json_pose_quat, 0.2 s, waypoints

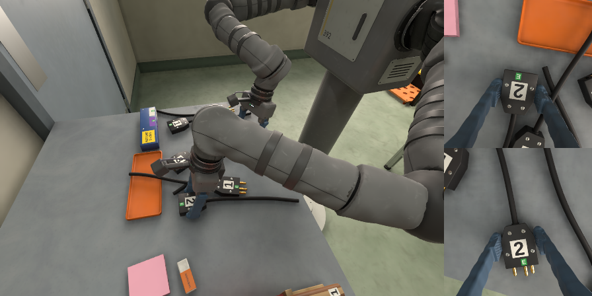R 410 96 20, 24 10 -97, 37 -93 0, 53. L 613 262 21, 26 -2 -97, -8 -100 0, 54. Camera 612 532 507, -19 -65 -74, -96 27 1
{"right": {"position": [0.410, 0.096, 0.020], "rotation": [0.025, -0.974, -0.186, -0.130], "gripper": 0.053}, "left": {"position": [0.613, 0.262, 0.021], "rotation": [0.007, 0.991, -0.040, 0.131], "gripper": 0.054}}

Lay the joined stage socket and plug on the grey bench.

{"right": {"gripper": 0.044}, "left": {"gripper": 0.044}}
